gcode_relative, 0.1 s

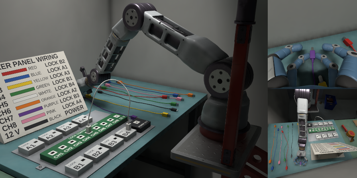R 1123 -166 17, 84 -22 -50, -25 -97 0, 47, tips 18 -31 131, 18 32 130, -18 14 145, -18 -13 145. Base. Camera 50 986 533, 50 -81 -31, -85 -53 1

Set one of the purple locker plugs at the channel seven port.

G91 G1 X0.0 Y-2.4 Z13.1 A-0.3 B-0.7 C-0.5 S47.0
